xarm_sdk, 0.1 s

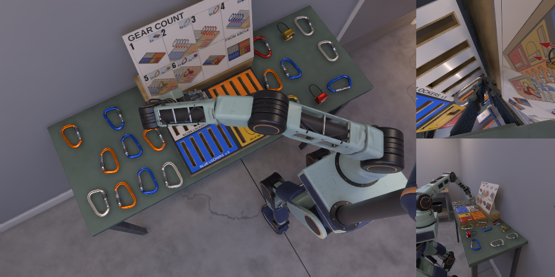R 514 323 69, 28 -67 -69, 92 -2 40, 8. Base. Camera 33 536 1143, 28 -15 -95, -48 -88 0
arm.set_servo_cartesian([513.7, 322.7, 68.8, 149.7, 37.4, 69.0])
arm.set_gripper_position(48)
base.move(0.0, 0.0, 0.0)

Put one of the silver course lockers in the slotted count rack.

arm.set_servo_cartesian([513.7, 322.7, 61.8, 149.9, 37.3, 69.1])
arm.set_gripper_position(0)
base.move(0.0, 0.1, 0.0)
